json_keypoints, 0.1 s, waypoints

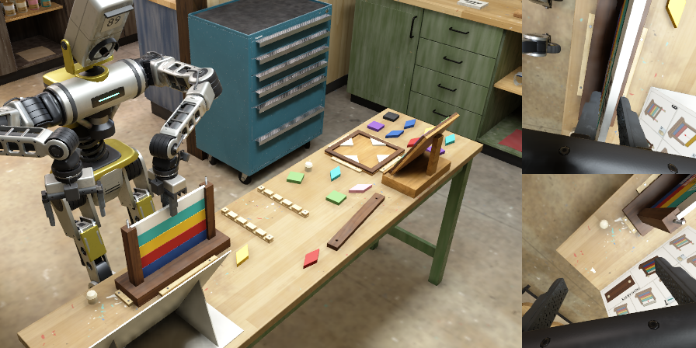R 420 -330 331, 0 0 -100, 49 87 0, 110. L 455 -72 221, 0 0 -100, 100 -2 0, 22. Base. Camera 1506 -862 1225, -55 62 -56, 74 67 1
{"right": {"points": [420.3, -329.9, 451.0, 388.5, -386.8, 331.1, 451.9, -273.3, 330.9]}, "left": {"points": [455.0, -71.6, 341.5, 475.9, -72.2, 221.5, 433.8, -71.2, 221.5]}, "base": [0.0, 0.0, 0.000]}

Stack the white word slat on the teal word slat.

{"right": {"points": [421.2, -328.9, 451.4, 389.4, -385.8, 331.5, 452.8, -272.4, 331.3]}, "left": {"points": [455.0, -71.6, 341.2, 478.3, -72.2, 221.3, 431.9, -71.2, 221.2]}, "base": [0.4, -0.1, 0.000]}
